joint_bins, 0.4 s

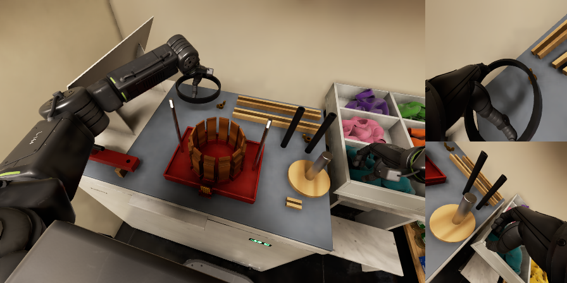R joints 125 74 -136 131 57 -51 59, 454 -260 130, -1 1 -100, 99 17 -1, 26, tips 13 20 105, 19 59 105, 5 59 105, -8 34 56, -18 32 50. L joints 69 38 -65 75 50 -67 36, 671 238 103, -3 1 -100, -100 -1 3, 81, tips 13 28 91, 18 -109 90, 4 -109 92, -10 -108 89, -26 -105 70. Torso joints 733. Base. Head 17 52. Camera 126 22 545, 58 18 -79, 29 -96 0

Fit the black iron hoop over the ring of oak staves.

127 128 128 128 127 129 129 84 128 128 128 128 128 128 128 128 128 128 128 128 128 128 128 167 137 90 171 151 109 172 255 129 130 125 128 127 128 128 127 127 127 126 126 128 128 128 129 128 128 128 128 128
